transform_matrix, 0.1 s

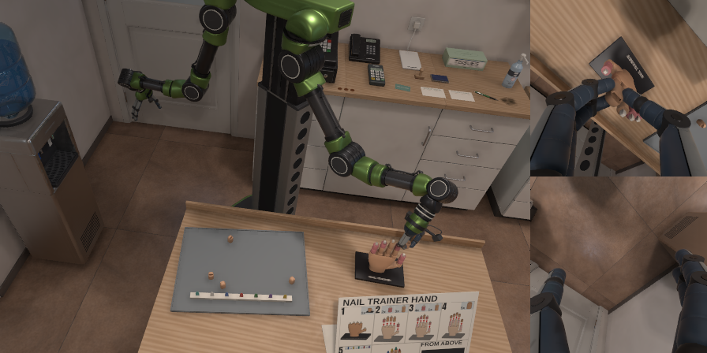R 248 -610 865, 0 0 -100, 100 0 0, 126, tips 0 -75 146, 12 74 147, -12 74 147. L 107 802 1067, -3 1 -100, 99 -10 -3, 8, tips 0 12 144, 12 -13 146, -12 -14 145. Base. Camera 1063 1015 2182, -52 -48 -71, -72 69 6
right matrix: 0.000 1.000 -0.001 0.248 1.000 0.000 0.000 -0.610 0.000 -0.001 -1.000 0.865; gripper: 0.126; thumb: 0.000 -0.075 0.146; index: 0.012 0.074 0.147; middle: -0.012 0.074 0.147
left matrix: 0.097 0.995 -0.030 0.107 0.995 -0.097 0.007 0.802 0.004 -0.031 -1.000 1.067; gripper: 0.008; thumb: 0.000 0.012 0.144; index: 0.012 -0.013 0.146; middle: -0.012 -0.014 0.145
base: 0.000 0.000 0.000

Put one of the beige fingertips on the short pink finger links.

right matrix: 0.000 1.000 -0.001 0.248 1.000 0.000 0.001 -0.610 0.001 -0.001 -1.000 0.864
left matrix: 0.127 0.991 -0.039 0.085 0.992 -0.126 0.013 0.807 0.008 -0.040 -0.999 1.054; gripper: 0.000; thumb: 0.000 -0.002 0.138; index: 0.012 0.000 0.141; middle: -0.012 -0.002 0.141
